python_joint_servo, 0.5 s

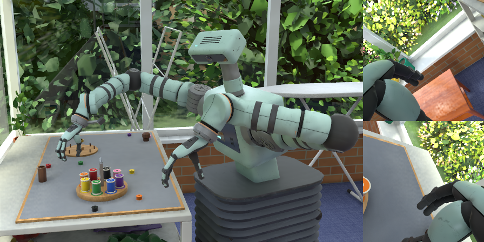R joints 104 74 -89 96 98 -52 44, 637 -224 112, 0 2 -100, 93 36 0, 44, tips 12 11 105, 20 68 106, 5 68 105. L joints -25 103 59 124 111 -82 66, 452 359 212, 0 0 -100, -100 0 0, 81, tips 13 10 103, 18 -89 104, 3 -90 105. Torso joints 139. Base. Camera 871 1299 634, -39 -89 -25, -92 40 0
right.servo_j([1.817, 1.290, -1.552, 1.672, 1.718, -0.909, 0.766])
right.gripper.move(0.044)
right.move_thumb(0.012, 0.011, 0.105)
right.move_index(0.020, 0.068, 0.106)
right.move_middle(0.005, 0.068, 0.105)
left.servo_j([-0.430, 1.791, 1.032, 2.170, 1.934, -1.436, 1.152])
left.gripper.move(0.081)
left.move_thumb(0.013, 0.010, 0.103)
left.move_index(0.018, -0.089, 0.104)
left.move_middle(0.003, -0.090, 0.105)
torso.move(0.139)
base.move(0.000, 0.000, 0.000)

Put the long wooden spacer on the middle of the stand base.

right.servo_j([1.808, 1.085, -1.573, 1.198, 1.742, -0.970, 0.829])
right.gripper.move(0.045)
right.move_thumb(0.013, 0.011, 0.105)
right.move_middle(0.005, 0.069, 0.105)
left.servo_j([-0.429, 1.789, 1.033, 2.171, 1.936, -1.438, 1.153])
